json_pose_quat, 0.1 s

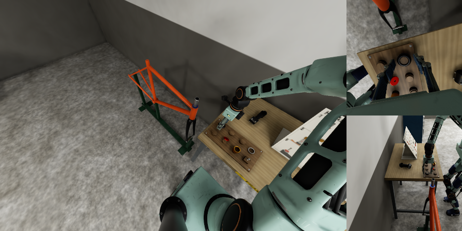R 437 221 31, -1 0 -100, 100 -1 -1, 63. Base. Camera -33 185 684, 36 39 -85, 73 -68 0
{"arm": {"position": [0.437, 0.221, 0.031], "rotation": [0.003, -0.711, -0.703, 0.001], "gripper": 0.063}, "base": [0.000, 0.000, 0.000]}

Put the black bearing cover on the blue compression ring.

{"arm": {"gripper": 0.037}}
